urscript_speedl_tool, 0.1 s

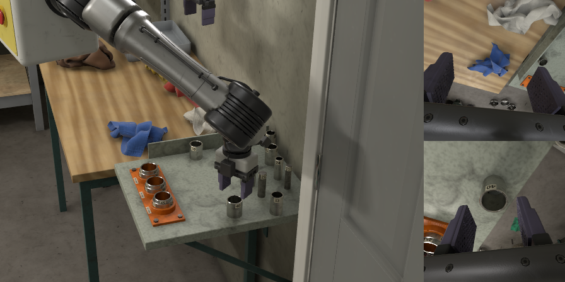R 67 974 1465, 0 100 1, 81 0 -59, 54. L -33 728 2023, 0 100 0, 51 0 -86, 94. Camera 1057, 0 50 87, 100 -1 0

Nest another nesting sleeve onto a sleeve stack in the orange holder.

speedl(in_tool([-0.008, -0.002, 0.081, 0.00, 0.00, 0.00]), a=5) # right
rq_move(109) # right
speedl(in_tool([0.000, 0.000, 0.000, 0.00, 0.00, 0.00]), a=5) # left
rq_move(0) # left
